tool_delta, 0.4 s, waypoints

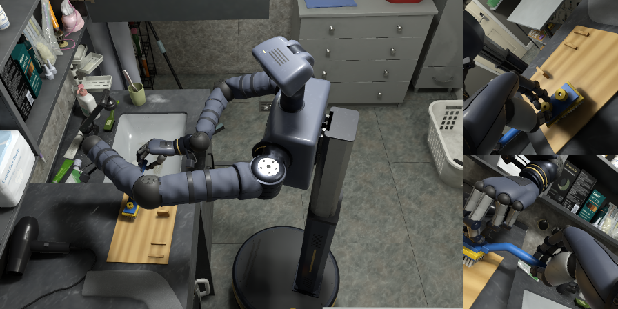R -357 1228 988, -64 76 -14, -77 -64 6, 11, tips 16 33 125, 22 59 125, 4 59 125, -12 57 122, -28 56 110. L -381 1237 870, 0 100 1, -94 0 33, 10, tips 18 -34 124, 28 -60 126, 6 -57 124, -10 -43 56, -22 -42 51. Base. Camera 2323, -3 77 64, 100 3 0

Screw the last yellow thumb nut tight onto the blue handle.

R499500500500500500489t501519493i498487495m499498499r500497499l500500500 L500500500500500500505t500503500i501496500m500497500r500500500l501500500 B500500500
